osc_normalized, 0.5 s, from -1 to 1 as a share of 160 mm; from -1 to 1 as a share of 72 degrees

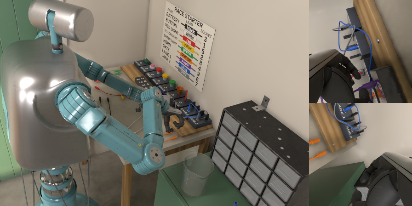R 502 -199 134, 7 -42 -91, 99 16 0, 12, tips 18 28 107, 17 66 108, 6 44 75. L 639 107 68, 64 58 -50, -69 72 -5, 12, tips 17 -28 106, 17 -66 108, 7 -44 74. Base. Camera -137 -1006 994, 44 69 -58, 87 -48 9

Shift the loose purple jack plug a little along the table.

[0.000, 0.000, 0.000, 0.000, 0.000, 0.000, 0.76, 0.000, 0.000, 0.000, 0.000, 0.000, 0.000, 0.000, 0.000, 0.000, -0.079, 0.065, 0.328, -0.072, 0.063, 0.166, 0.75, 0.000, 0.000, 0.000, 0.000, 0.000, 0.000, 0.000, 0.000, 0.000, 0.000, 0.000, 0.000]
